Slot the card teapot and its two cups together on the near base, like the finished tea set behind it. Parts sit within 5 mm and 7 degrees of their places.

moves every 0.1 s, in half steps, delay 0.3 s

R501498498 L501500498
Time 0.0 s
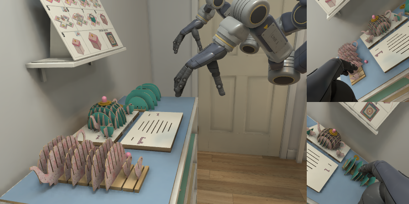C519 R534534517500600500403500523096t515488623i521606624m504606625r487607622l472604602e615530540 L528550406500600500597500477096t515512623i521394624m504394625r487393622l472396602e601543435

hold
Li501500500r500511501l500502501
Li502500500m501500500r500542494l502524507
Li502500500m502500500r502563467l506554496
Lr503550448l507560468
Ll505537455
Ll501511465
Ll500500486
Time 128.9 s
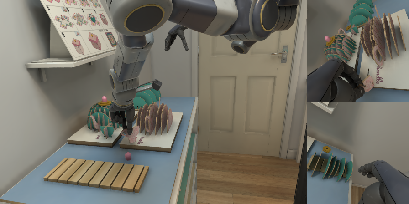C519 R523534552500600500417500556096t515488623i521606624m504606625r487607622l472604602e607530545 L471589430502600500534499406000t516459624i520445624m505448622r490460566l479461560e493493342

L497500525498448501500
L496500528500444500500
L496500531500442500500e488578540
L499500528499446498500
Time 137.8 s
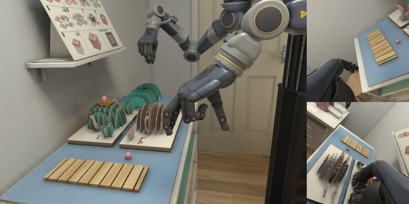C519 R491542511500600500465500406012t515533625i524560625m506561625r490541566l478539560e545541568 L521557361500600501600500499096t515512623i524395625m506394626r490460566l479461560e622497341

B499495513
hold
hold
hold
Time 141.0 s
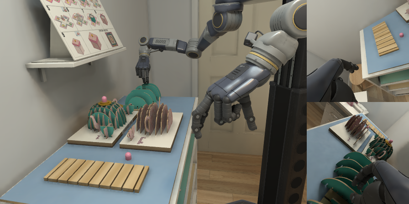C519 R481580575500600500487500401012t515533625i524560625m506561625r490541566l478539560e552539581 L533557359500600501599500511096t515512623i524395625m506394626r490460566l479461560e636497350

hold
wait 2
R501510496
R500522492
R501526494
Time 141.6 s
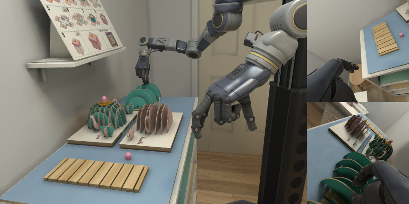C519 R481580575500600500487500401012t515533625i524560625m506561625r490541566l478539560e552539581 L533557359500600501599500511096t515512623i524395625m506394626r490460566l479461560e636497350

R502522498
R502520500
R502518500
R502512498
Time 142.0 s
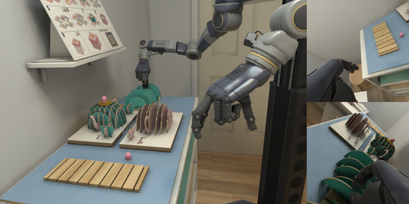C519 R480585574501600500487500401012t515533625i524560625m506561625r490541566l478539560e552540580 L533557359500600501599500511096t515512623i524395625m506394626r490460566l479461560e636497350

hold
hold
hold
Rt501509498i498495498m499494497
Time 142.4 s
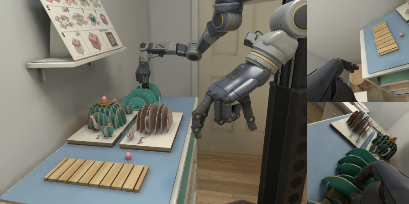C519 R480588574500600500487500401012t515533625i524560625m506561625r490541566l478539560e552542579 L533557359500600501599500511096t515512623i524395625m506394626r490460566l479461560e636497350

hold
Rt501508499i498495499m499494498
Rt501507499i499497499m499495498
R502498500t500507499i499497500m499495498
Rt500509498i499496499m500495497
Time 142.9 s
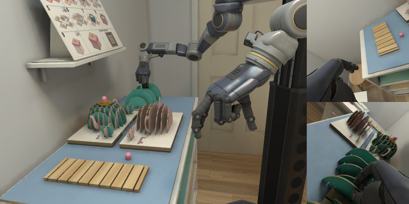C519 R480588574500600500487500401001t516540623i522556624m505555623r490541566l478539560e552542579 L533557359500600501599500511096t515512623i524395625m506394626r490460566l479461560e636497350

Rt501511496m500494497
Rt501514495i500494498
hold
Rt501514494m501494497
hold
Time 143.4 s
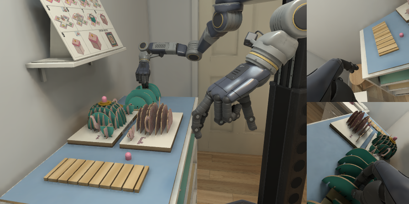C519 R480588574500600500487500401000t516542624i521556624m504554622r490541566l478539560e552542579 L533557359500600501599500511096t515512623i524395625m506394626r490460566l479461560e636497350

hold
R502480500
R502456500
R502430500
R502412498e498468516
R502402498e496460520
